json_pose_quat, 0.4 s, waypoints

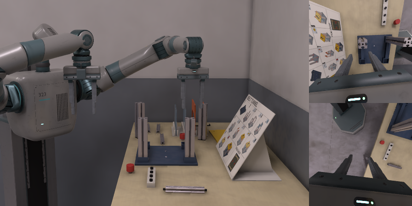R 473 -97 278, 0 0 -100, 68 73 0, 64. L 629 363 247, 0 1 -100, -68 -73 0, 64. Base. Camera 1578 -941 580, -65 73 -20, 75 67 0
{"right": {"position": [0.473, -0.097, 0.278], "rotation": [0.000, -0.365, -0.931, -0.001], "gripper": 0.064}, "left": {"position": [0.629, 0.363, 0.247], "rotation": [0.003, -0.931, 0.365, 0.003], "gripper": 0.064}, "base": [0.000, 0.000, 0.000]}

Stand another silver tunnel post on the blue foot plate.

{"right": {"position": [0.474, -0.097, 0.277], "rotation": [0.001, -0.365, -0.931, -0.001]}, "left": {"position": [0.630, 0.363, 0.247]}, "base": [0.043, -0.056, 0.205]}
